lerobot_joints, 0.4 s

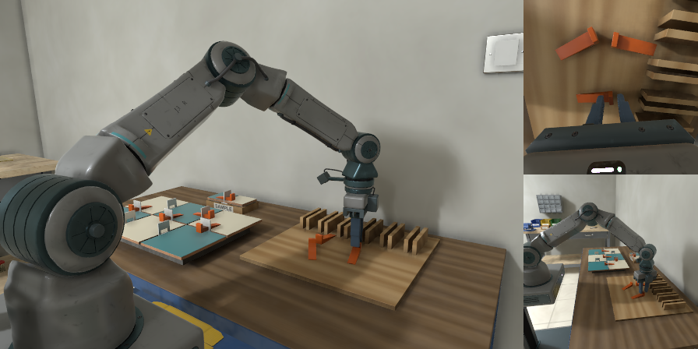R joints -7 55 -37 79 -145 -58 42, 653 -154 863, 0 0 -100, 98 20 0, 24. Torso joints 504. Base. Camera -132 -457 1202, 78 59 -21, 60 -80 -2
{"j1.pos": -6.9, "j2.pos": 55.1, "j3.pos": -36.7, "j4.pos": 78.7, "j5.pos": -144.5, "j6.pos": -57.7, "j7.pos": 41.6, "grip.pos": 22, "t1.pos": 503.6, "forward.pos": 0.0, "left.pos": 0.0, "turn_left.pos": 0.0}

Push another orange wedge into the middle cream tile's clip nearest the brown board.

{"j1.pos": -6.7, "j2.pos": 55.9, "j3.pos": -36.4, "j4.pos": 78.8, "j5.pos": -144.0, "j6.pos": -56.7, "j7.pos": 41.0, "grip.pos": 22, "t1.pos": 503.6, "forward.pos": 0.0, "left.pos": 0.0, "turn_left.pos": 0.0}
